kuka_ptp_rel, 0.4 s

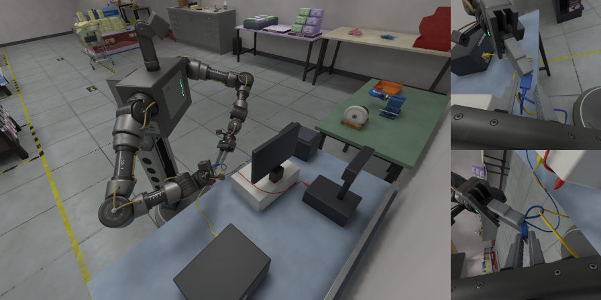R joints 18 64 -38 126 -44 14 -65, 358 -196 128, 7 89 -46, 31 -46 -83, 11. L joints 76 11 -109 102 -14 4 -150, 375 -159 125, -24 -84 -49, -68 51 -53, 30. Torso joints 763. Base. Camera 614 -864 871, -20 72 -67, 97 22 -6

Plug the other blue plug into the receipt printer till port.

R: PTP_REL {A1 -0.04, A2 0.05, A3 0.01, A4 -0.08, A5 0.04, A6 0.12, A7 -0.07}
R: GRIP(0.0)
L: PTP_REL {A1 -0.51, A2 -1.06, A3 -0.01, A4 -0.93, A5 0.04, A6 -0.27, A7 -0.07}
